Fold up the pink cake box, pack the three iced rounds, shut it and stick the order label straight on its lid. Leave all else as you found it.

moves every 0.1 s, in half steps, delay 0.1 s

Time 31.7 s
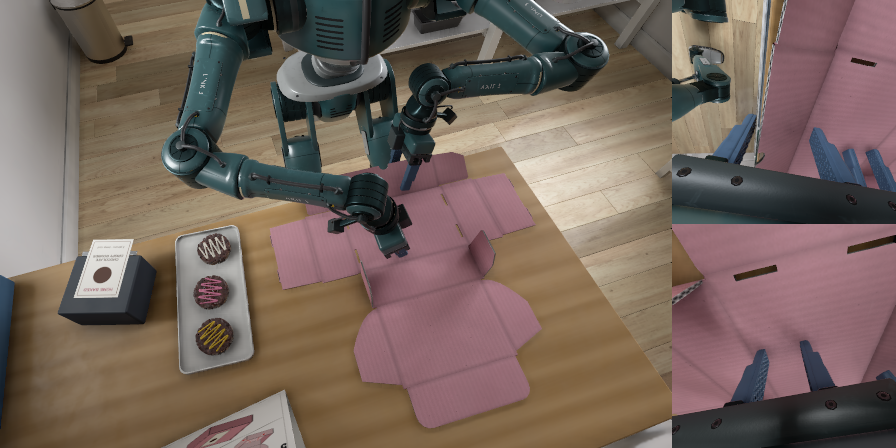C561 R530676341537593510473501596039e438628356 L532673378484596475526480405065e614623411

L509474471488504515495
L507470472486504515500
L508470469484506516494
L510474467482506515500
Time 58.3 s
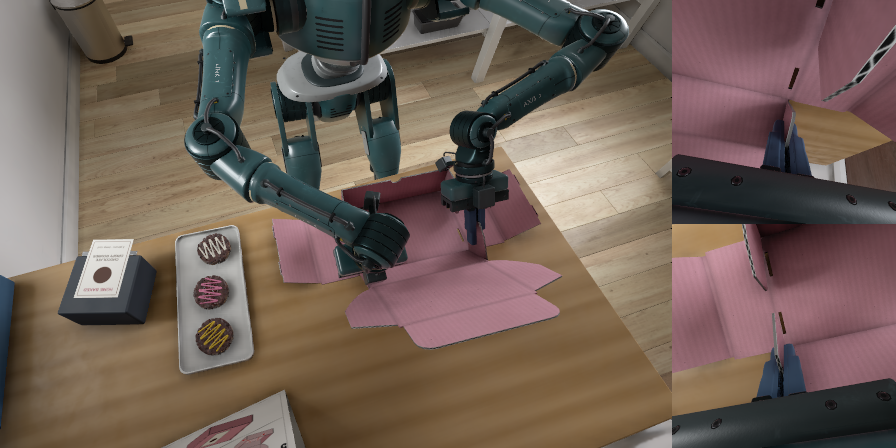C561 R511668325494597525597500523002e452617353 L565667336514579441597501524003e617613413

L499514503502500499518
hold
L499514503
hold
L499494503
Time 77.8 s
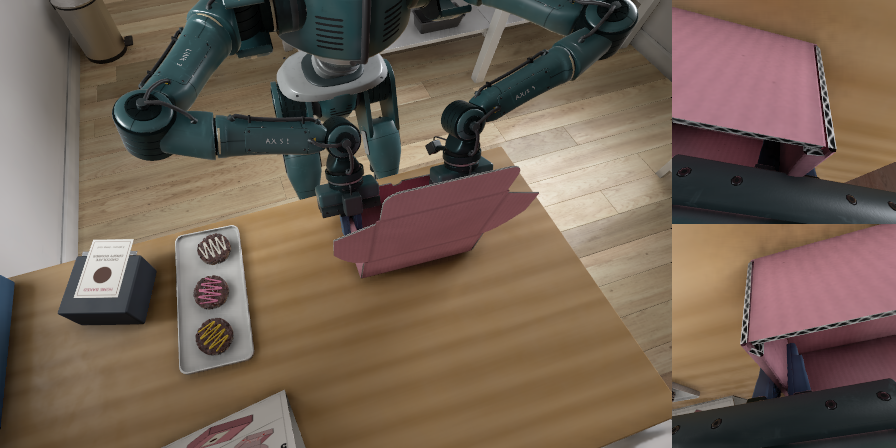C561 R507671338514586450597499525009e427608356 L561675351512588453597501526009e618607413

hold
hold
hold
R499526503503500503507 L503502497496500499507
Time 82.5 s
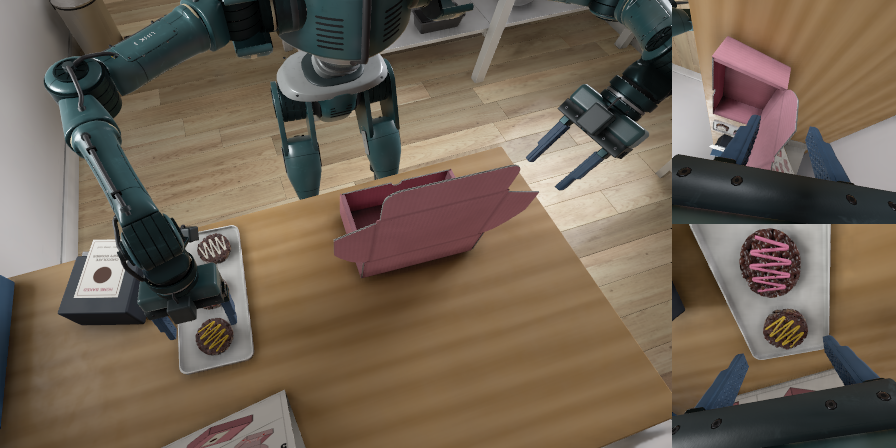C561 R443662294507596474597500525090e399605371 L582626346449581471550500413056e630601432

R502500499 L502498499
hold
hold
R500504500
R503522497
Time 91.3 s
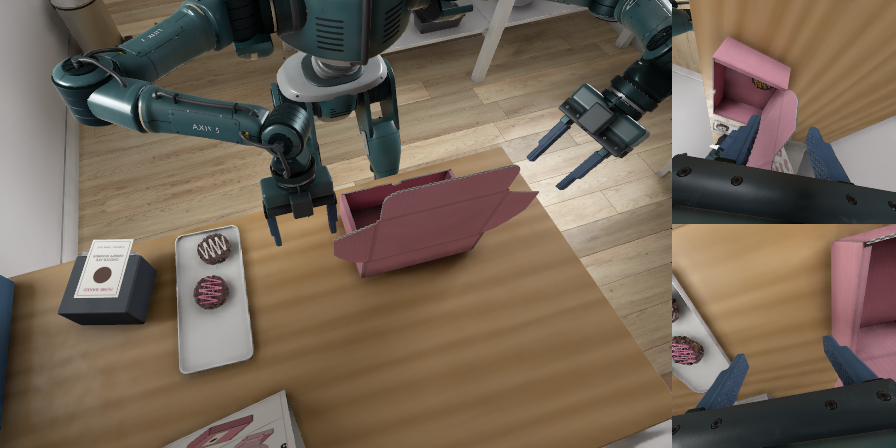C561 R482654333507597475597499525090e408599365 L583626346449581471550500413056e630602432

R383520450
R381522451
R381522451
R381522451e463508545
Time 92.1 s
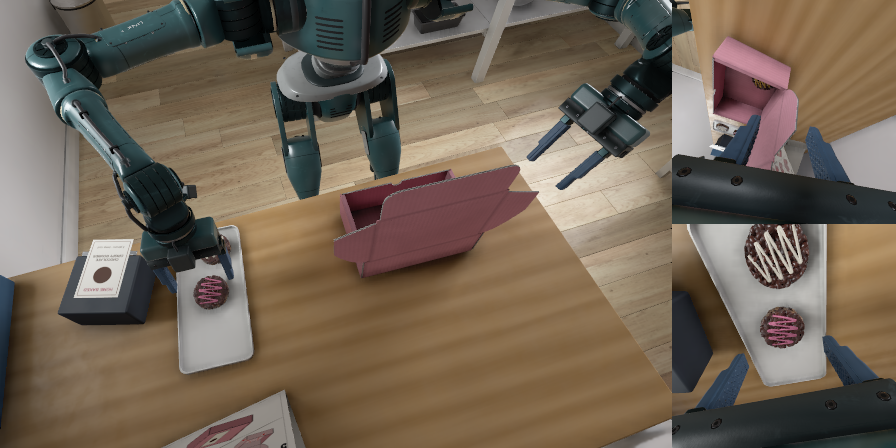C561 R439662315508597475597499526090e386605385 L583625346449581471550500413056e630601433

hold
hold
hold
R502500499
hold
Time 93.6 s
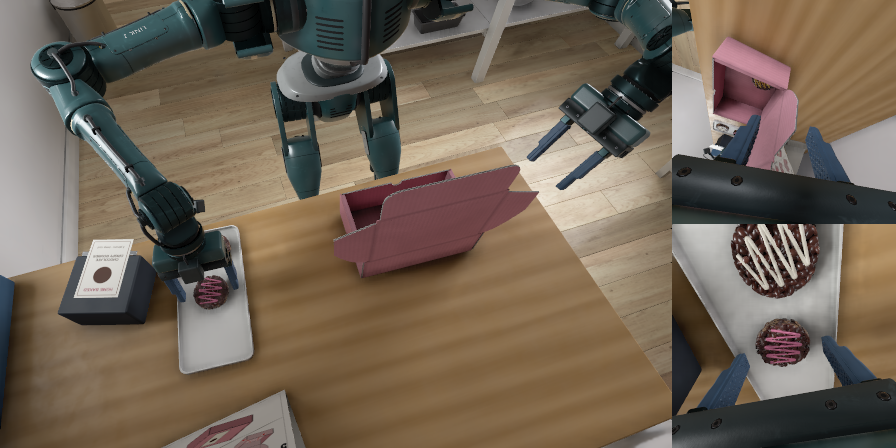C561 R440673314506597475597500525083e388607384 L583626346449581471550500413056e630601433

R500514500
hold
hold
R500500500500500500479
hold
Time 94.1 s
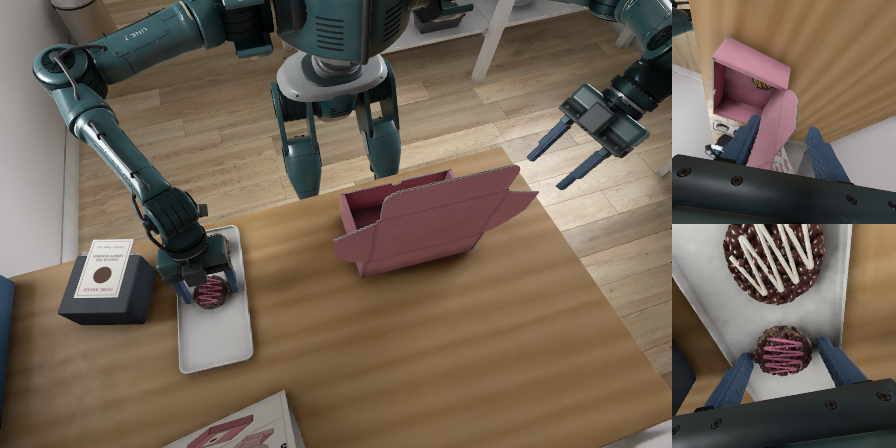C561 R440676314506597475597500525078e388608383 L583626346449581471550500413056e630601433

hold
hold
hold
hold
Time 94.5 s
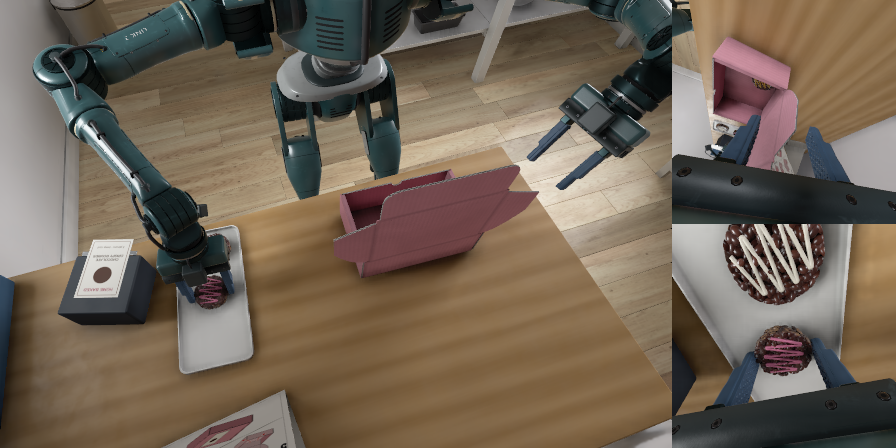C561 R440676314506597475597500525062e388608383 L583626346449581471550500413056e630601433

hold
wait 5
R498500501
hold
hold
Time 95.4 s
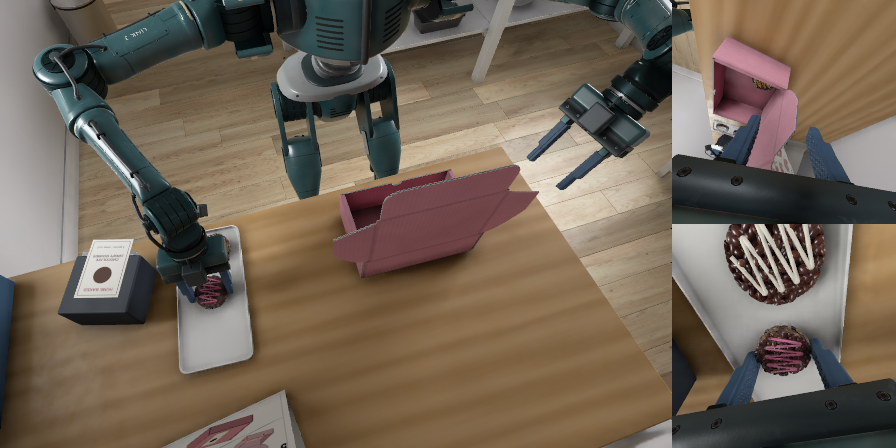C561 R439676314506597475597500525061e388608383 L583626346449581471550500413056e630601433

hold
R505452502
R518408504
R554408515
R588440528500500500500e525478470
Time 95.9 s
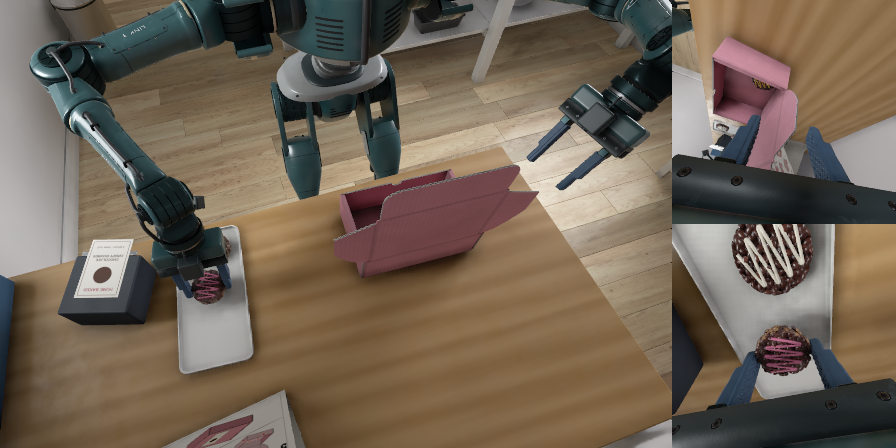C561 R441667314506597475597500525061e387607384 L583625346449581471550500413056e630601432

R609466533e536480458
R614478536e548484449 L500500500
R617482537e553484447
R617482537499500498500e564484446
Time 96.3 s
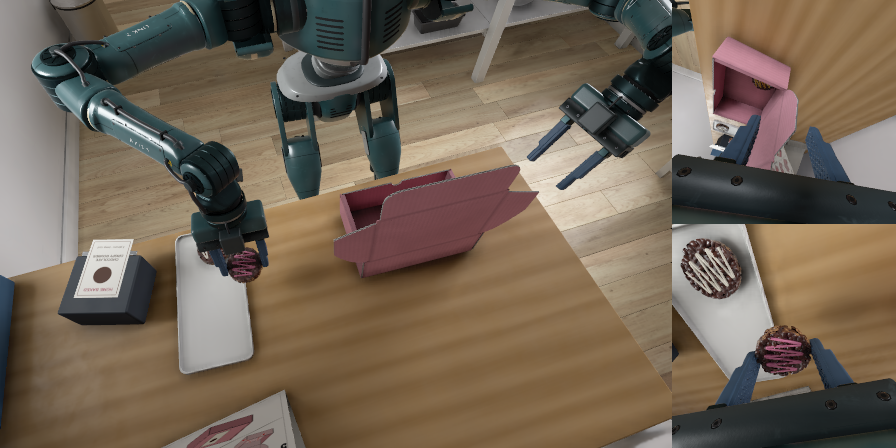C561 R461657321506597475597501525061e395603375 L583625346449581471550500413056e630601432

R618482539e572480447
R615482538
R618484535
R617488531
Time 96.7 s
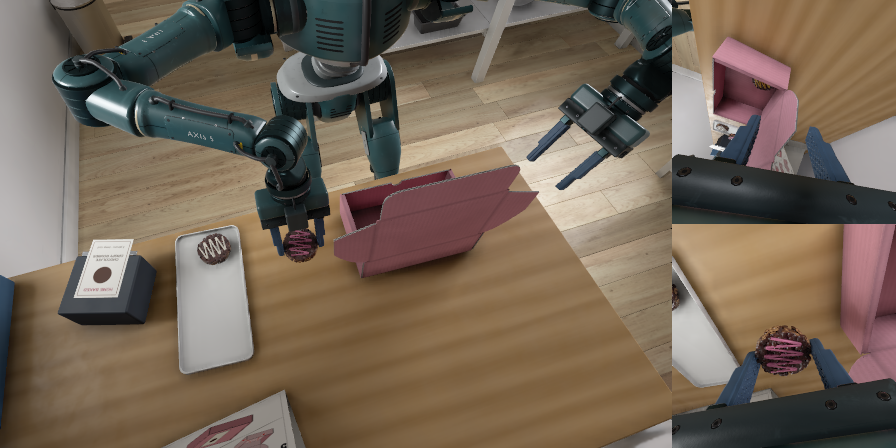C561 R486654330506596474597500525061e410599364 L583626346449581471550500413056e630602432

R618494528
R619500524e609488468
R610514518
R597526517
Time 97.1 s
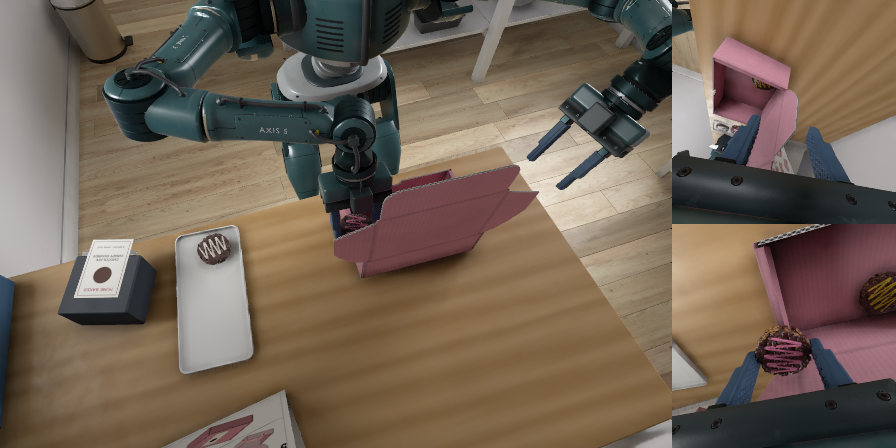C561 R511652336506597475597501525061e433597355 L583625346449581471550500413056e630602432

R559522511
hold
hold
R497500499
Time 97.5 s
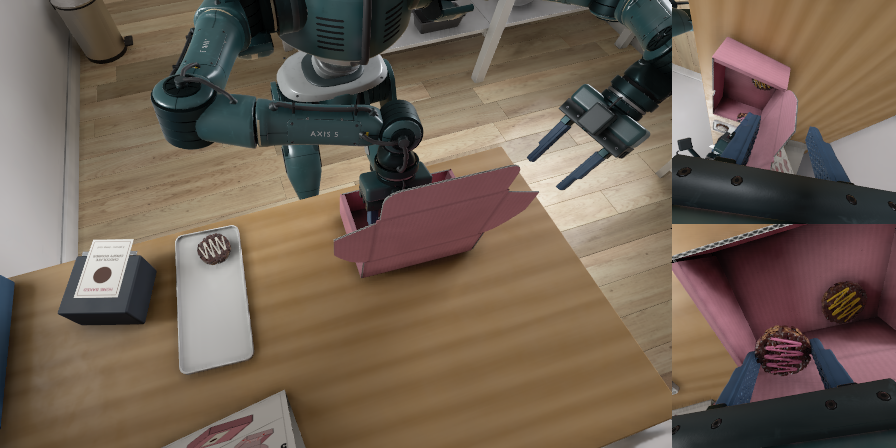C561 R524656338506597475597500525061e446598353 L583626346449581471550500413056e630602433

hold
hold
R500534500
R500568500
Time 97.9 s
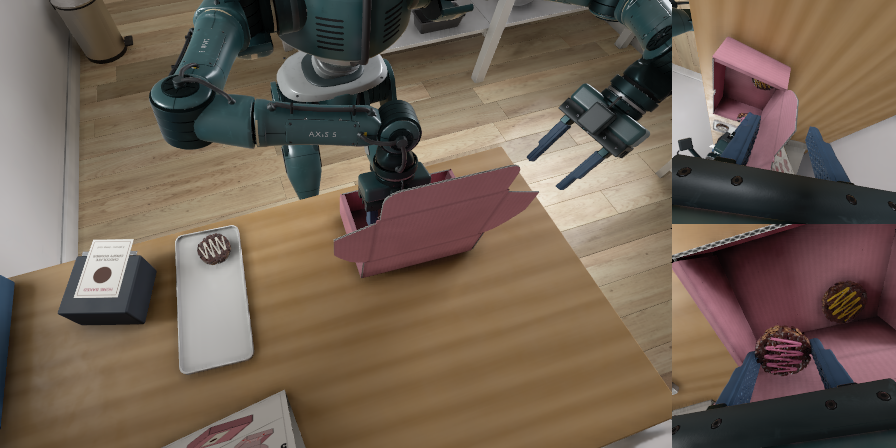C561 R524656338507597475597500525061e445598353 L583626346449581471550500413056e630602433

R500586500
R500578500e506536498
R499560503e504526499
R500536500500498500517e502514499
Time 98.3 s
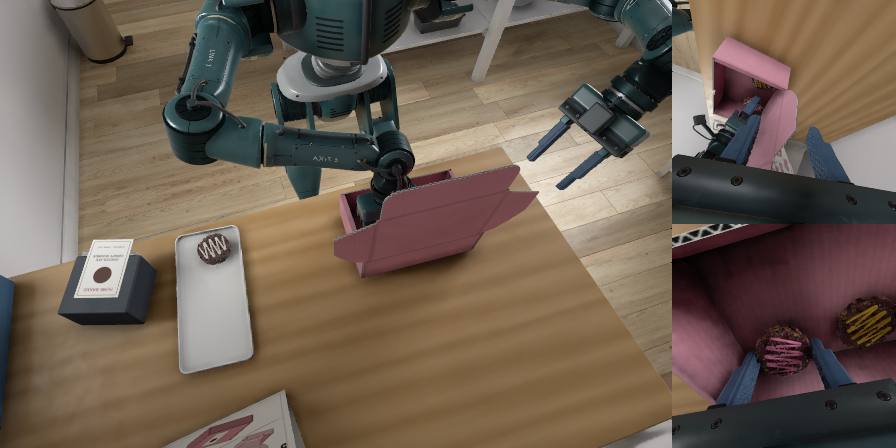C561 R524673338506597475597500525061e446606353 L583626346449581471550500413056e630602433

R500518500
R500504500500500500500
R500500500
hold
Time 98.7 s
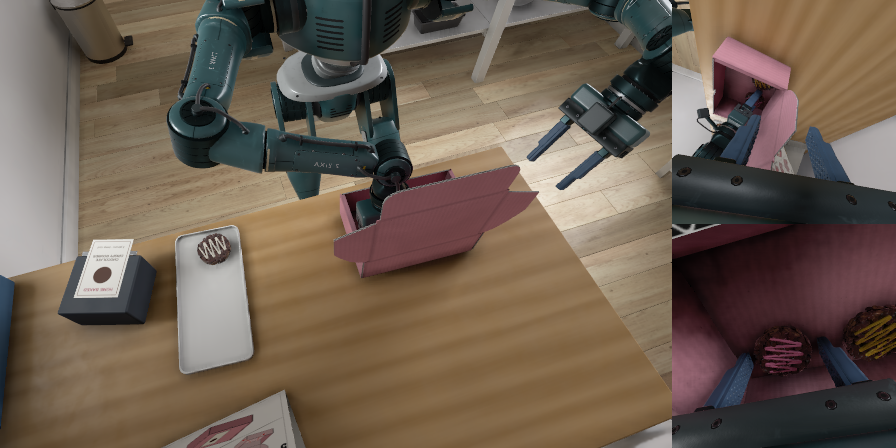C561 R524676338506597475597500526078e447608353 L583626346449581471550500413056e630602433

hold
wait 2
R500470500
R500440500
R500424500
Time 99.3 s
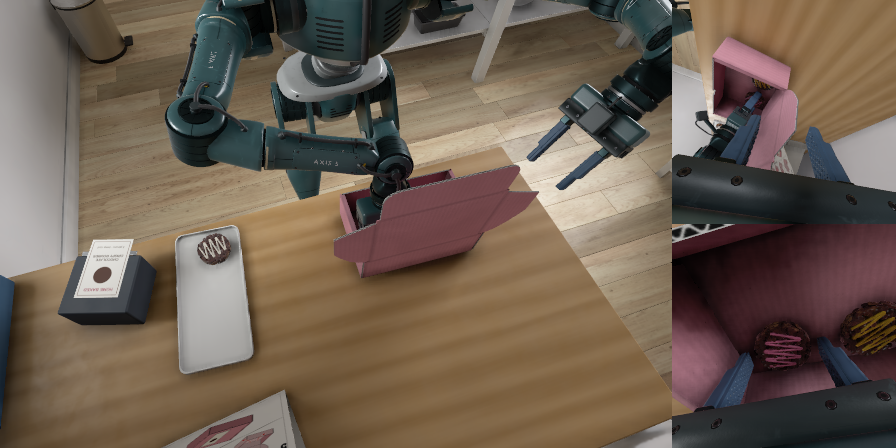C561 R524672338507597475597500526078e447607353 L583626346449581471550500413056e630602433

R496426501
R477422500e470456506
R447422500500500500512
R411450502
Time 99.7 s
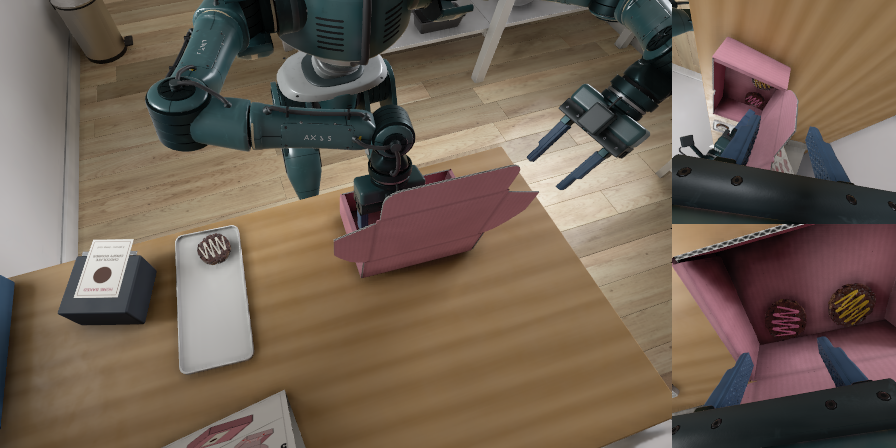C561 R520656338507597475597500526079e444599353 L583626346449581471550500413056e630602433

R386484502
R373504500
R371510501e379508549
R371516501
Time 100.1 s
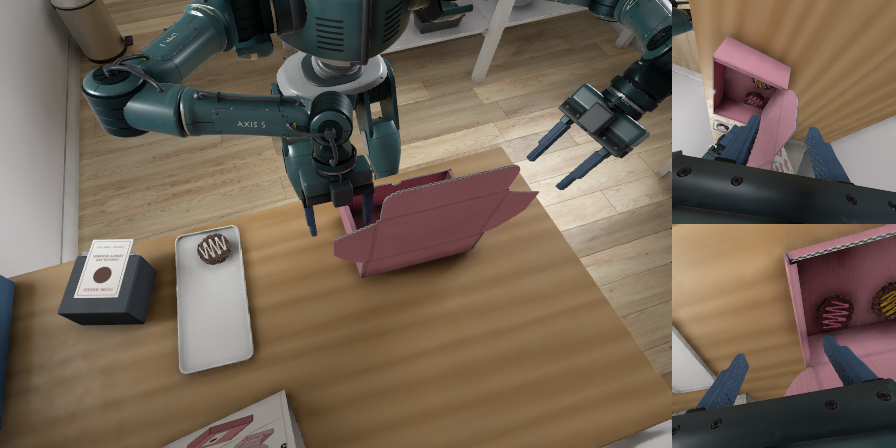C561 R497652338507596475597500526090e422597359 L583626346449581471550500413056e630602432

R373520500
R370524499
R372524498
R373522500
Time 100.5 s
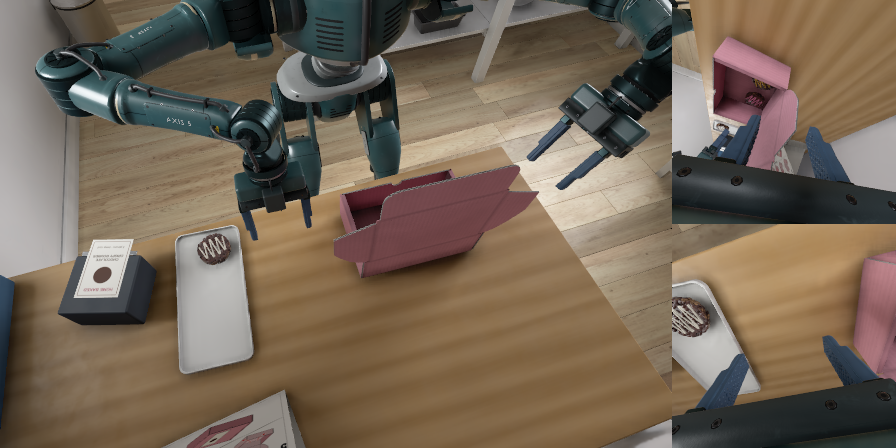C561 R470656338507596475597500526090e397602373 L583626346449581471550500413056e630602432

R375522500
R373522500501500502500
R381520500
R424512501
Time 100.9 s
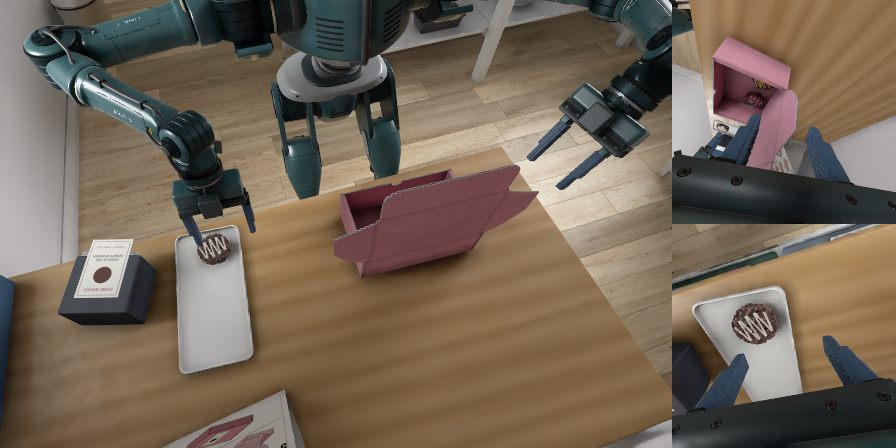C561 R443661338507596475597500526090e381607394 L583626346449581471550500413056e630602432

hold
R499500498
hold
hold
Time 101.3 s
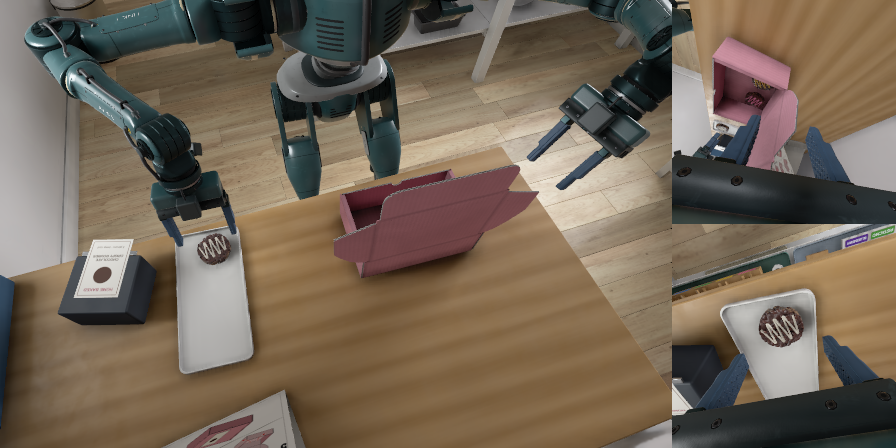C561 R437662338507596475597500526090e377608402 L583626346449581471550500413056e630602432

hold
R500522500
R497544499500500500489
R496554499
R497550499500498500486
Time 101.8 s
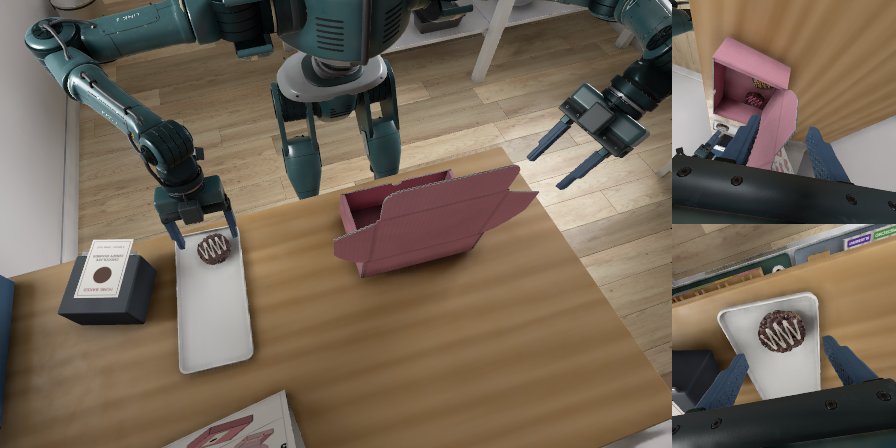C561 R437667338507597475597500526088e378608401 L583626346449581471550500413056e630602432

R498542501
R500528500500500500500
R500514500
hold
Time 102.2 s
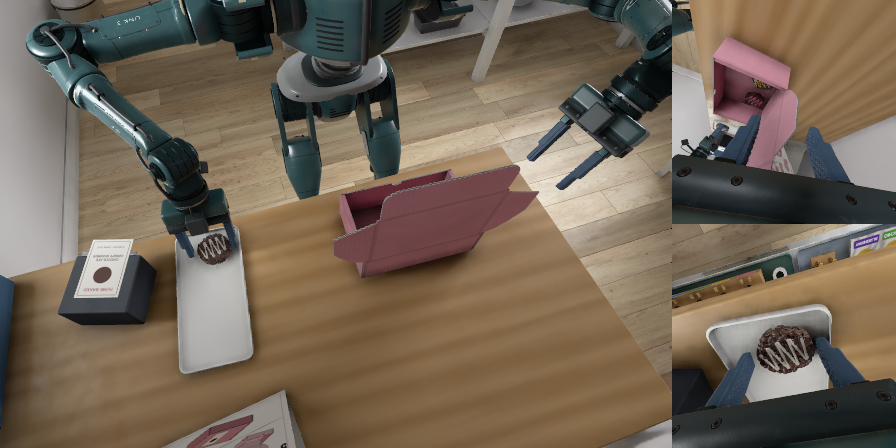C561 R437675337507597475596500526074e378609401 L583626346449581471550500413056e630602432

hold
R500500500500500500483
hold
hold
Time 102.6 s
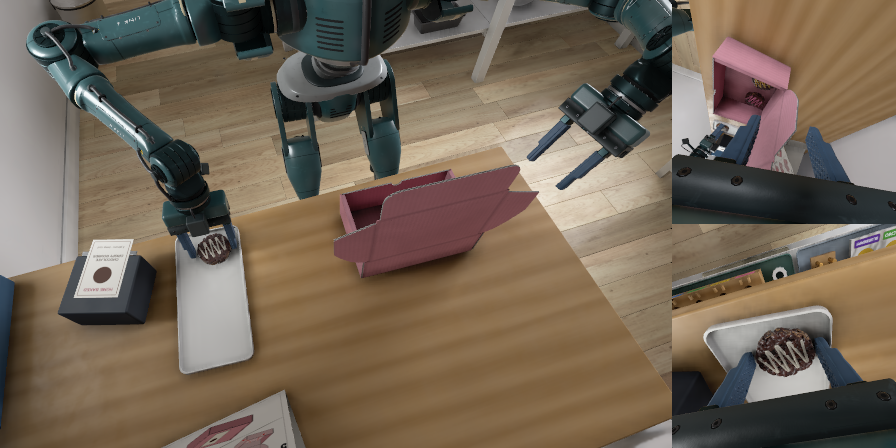C561 R437676337507597475596500526067e378609400 L583626346449581471550500413056e630602432

hold
hold
hold
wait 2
R508448499
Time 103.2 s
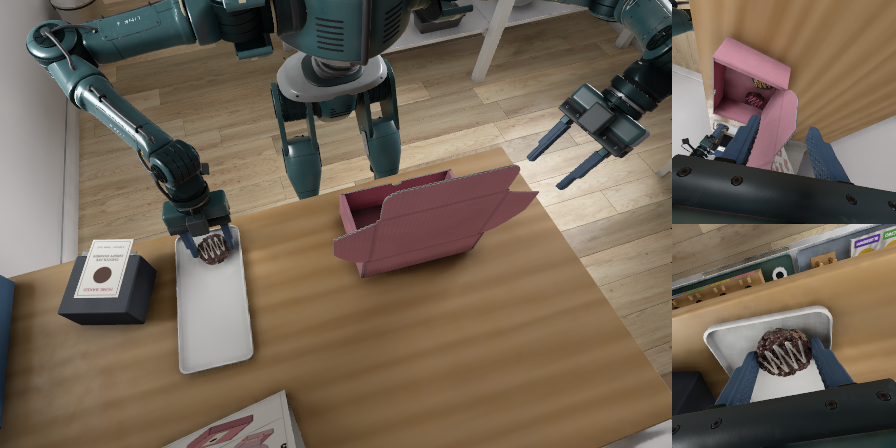C561 R437676337507597475596500526061e378609400 L583626346449581471550500413056e630602432

R525400500
R567408504e520482459
R608444506e542476420
R632468507500500500500e561474398
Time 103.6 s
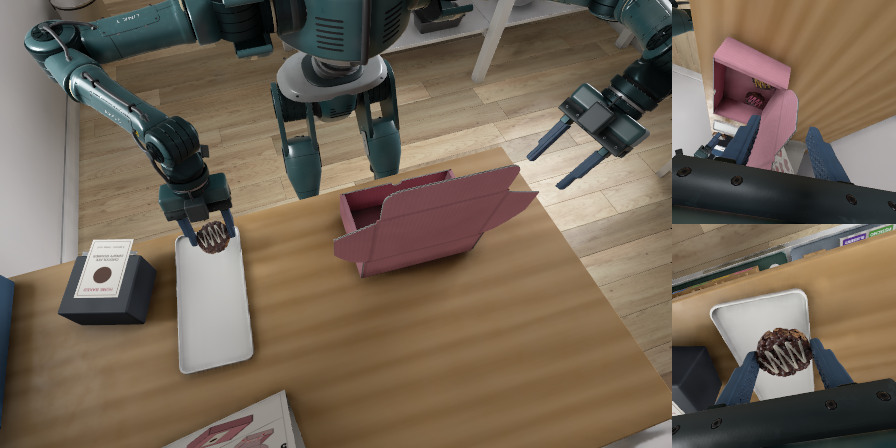C561 R443662338507596475596500526061e379607397 L583625347449581471550500413056e630602432

R634476508e574470397
R632478508
R632478508
R636482512
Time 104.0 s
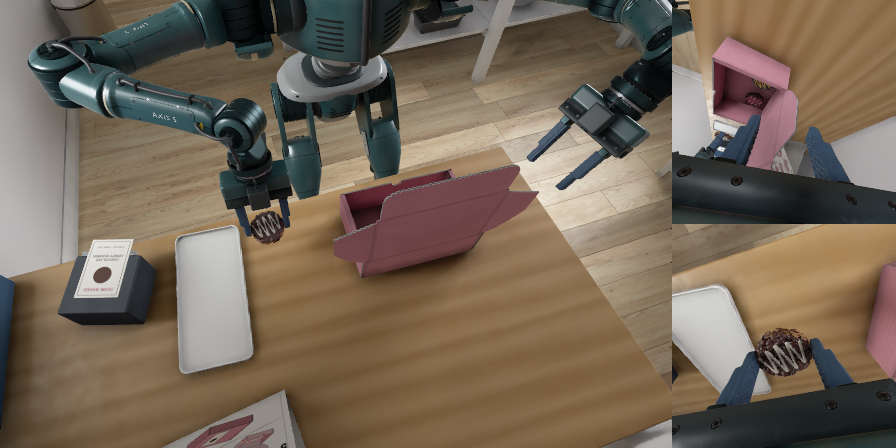C561 R470656340506597475597501526061e395601376 L583626346449581471550500413056e630602432

R634484514
R633488523e620480438
R630494531e623480452
R629498535e627488464
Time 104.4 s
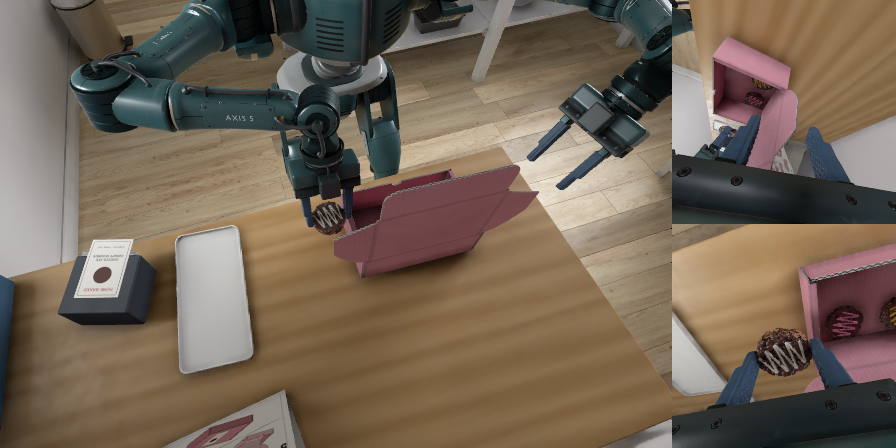C561 R498652343506597475597501526061e420597359 L583626346449581471550500413056e630602432

R630502539e629498474
R619514536e618504486
R602526532e602506496
R562522520e561508500
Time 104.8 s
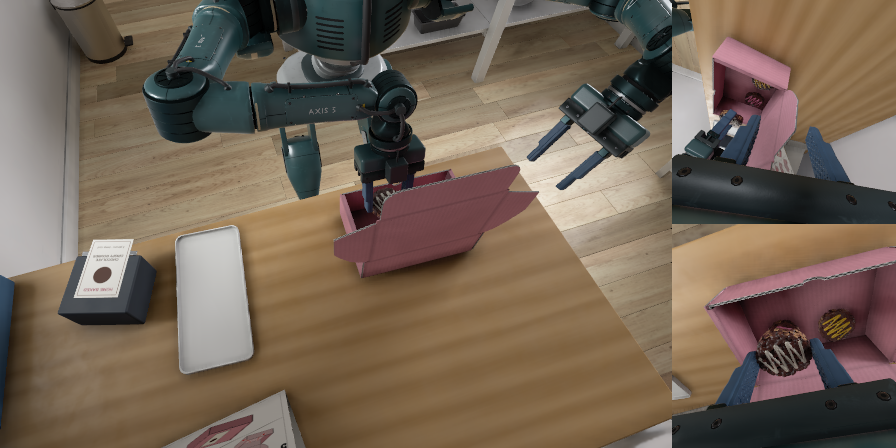C561 R525653351506597475597501526061e447595354 L583626346449581471550500413056e630601433

R524508507
R499500498499500498500
hold
R500506500
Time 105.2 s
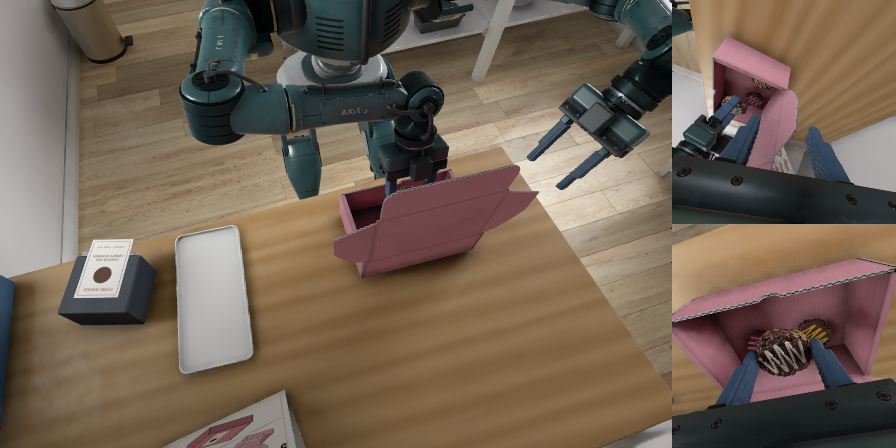C561 R533656353506597475597500526061e456596354 L583625346449581471550500413056e630602433

R500534500
R500564500
R498582501
R501580502
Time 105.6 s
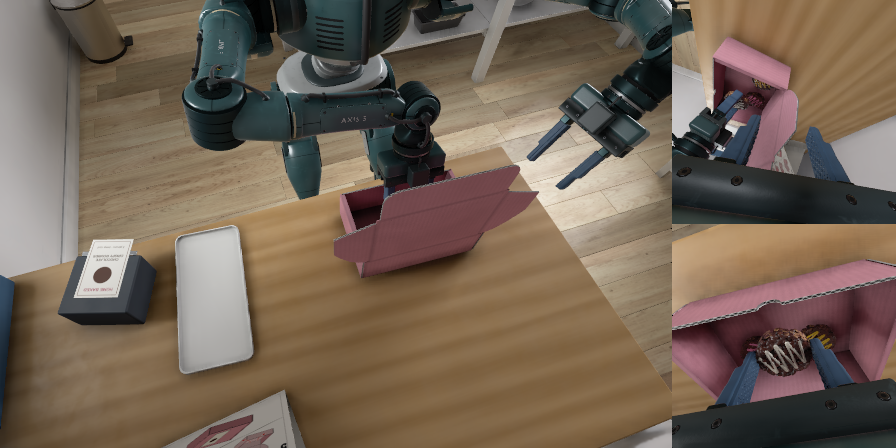C561 R533663353506597475597500526061e456600353 L583626346449581471550500413056e630602433

R499560503
R498538501500500500517
R500518500
hold
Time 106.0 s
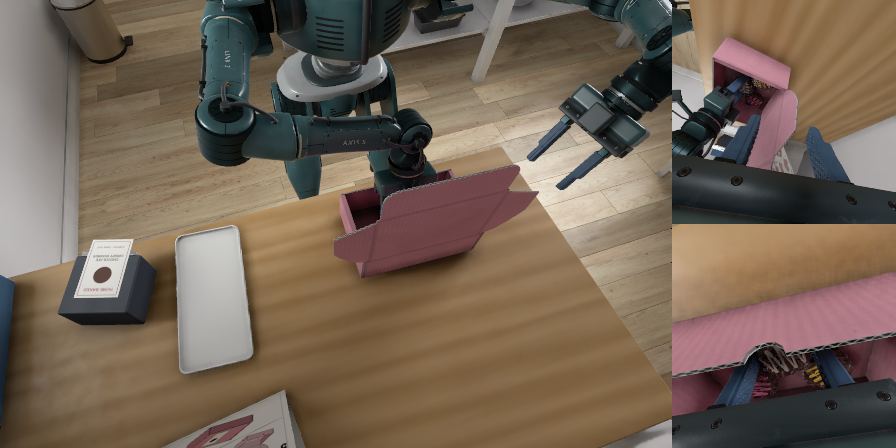C561 R533676354506597475597500526066e457608353 L583626346449581471550500413056e630602433

R500500500
hold
hold
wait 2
R500470500e498478501
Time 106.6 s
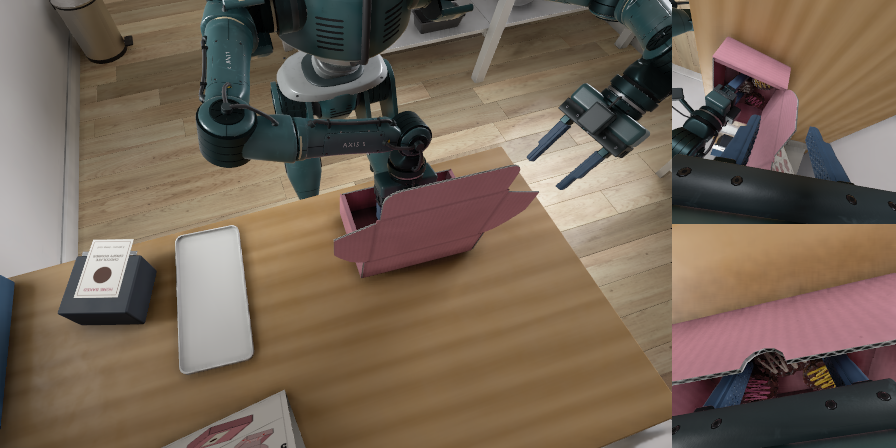C561 R533676354507597475597500526078e457608353 L583626346449581471550500413056e630602433

R500440500e494462500
R500424500e494456502
R497424499499498498500e488460502
R489416498499494496500e473458503
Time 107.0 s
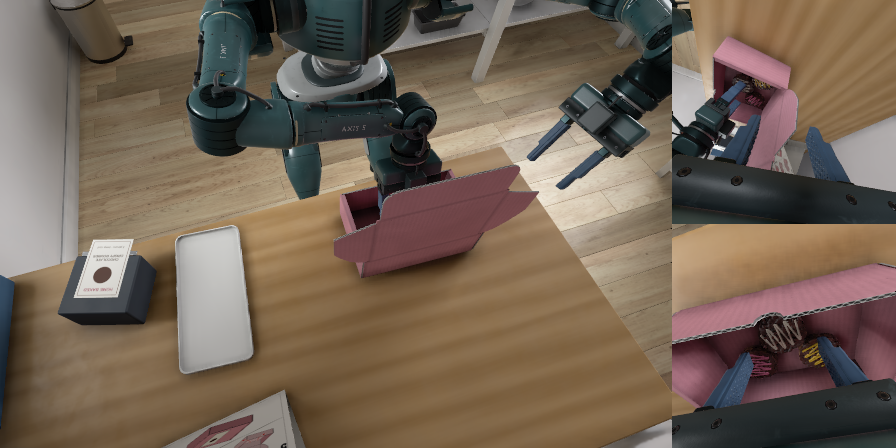C561 R532664354507597475596500526078e456602353 L583626346449581471550500413056e630601432

R474406492496486495500e451454505
R445424488492472490500e407470507
R419444482488460483477e364488516
R403456479484454480500
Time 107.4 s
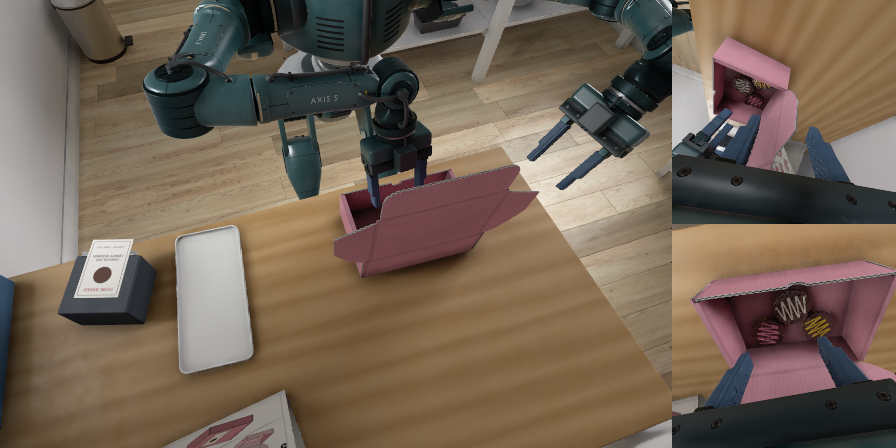C561 R524648352517595472591496541078e445594354 L583626346449581471550500413056e630602433

R402460480484452480500
R404462481485452482500
R405462478485450482500
R411460470484446478500
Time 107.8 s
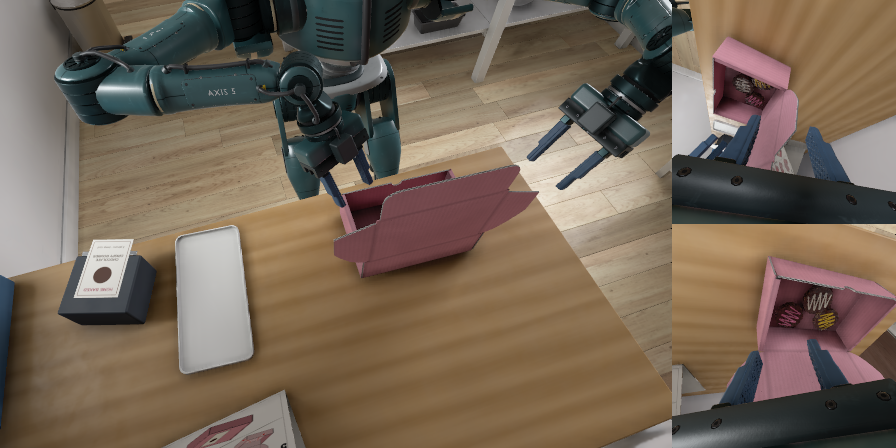C561 R504639348541587472570490570055e411597364 L583626346449581471550500413056e630602433

R420458465483442476500
R436458457481442477500
R449460450479440478500
R464468441479442478500
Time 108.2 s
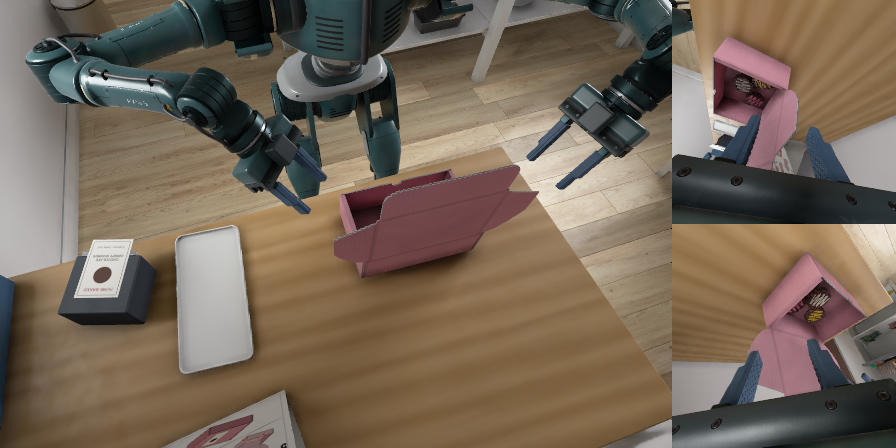C561 R489630340564575484534491594055e389604382 L583625346449581471550500413056e630602433

R494484424484450480500
R517500422488464485500
R519506453493482492500
hold
